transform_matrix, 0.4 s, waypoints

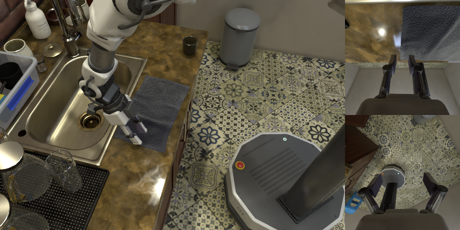R 679 -247 1054, 0 0 -100, 0 -100 0, 96. L 221 640 856, -31 -28 -91, 66 -75 0, 30. Camera -227 796 1569, 51 -31 -80, -51 -86 1
right matrix: 1.000 0.000 -0.002 0.679 0.000 -1.000 -0.002 -0.247 -0.002 0.002 -1.000 1.054; gripper: 0.096
left matrix: 0.681 0.663 -0.312 0.221 0.601 -0.749 -0.280 0.640 -0.419 0.004 -0.908 0.856; gripper: 0.030

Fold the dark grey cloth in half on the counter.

right matrix: 1.000 0.000 -0.001 0.679 0.000 -1.000 -0.001 -0.247 -0.001 0.001 -1.000 1.054
left matrix: 0.691 0.649 -0.317 0.224 0.588 -0.761 -0.276 0.638 -0.421 0.004 -0.907 0.827
